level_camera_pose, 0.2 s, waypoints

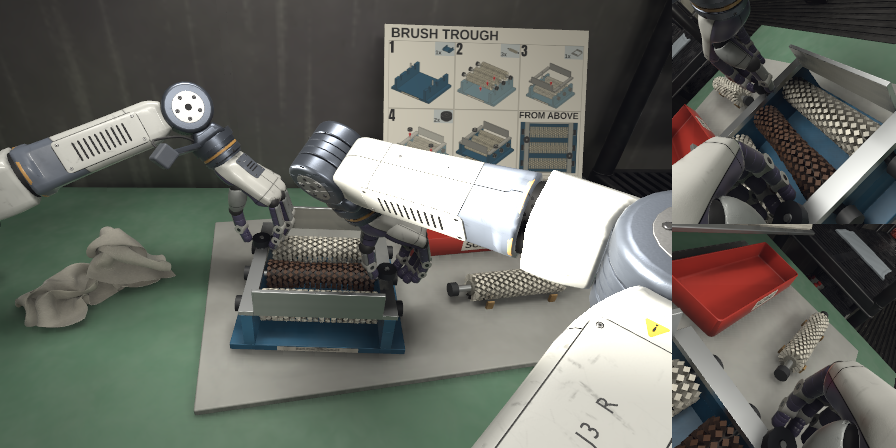R 92 392 463, -1 100 1, 94 0 35, 27, tips 15 26 124, 21 67 126, 4 68 126, -13 68 122, -28 70 110. L -109 390 531, -1 100 0, -98 0 21, 29, tips 15 -24 125, 21 -70 126, 4 -66 126, -13 -67 122, -28 -70 110. Base. Camera 507, 2 56 83, 100 -4 0
R523598366499600501594500535027t500500500i500500500m500500500r500500500l500500500 L473598383499600500402500521029t500500500i500500500m500500500r500500500l500500500 B500500500

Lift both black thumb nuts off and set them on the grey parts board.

R523597366500600500600500499027t500500499i500497500m500498500r500495500l501494500 L473598383500600500416500554022t500494500i500506500m500499500r500503500l500504500
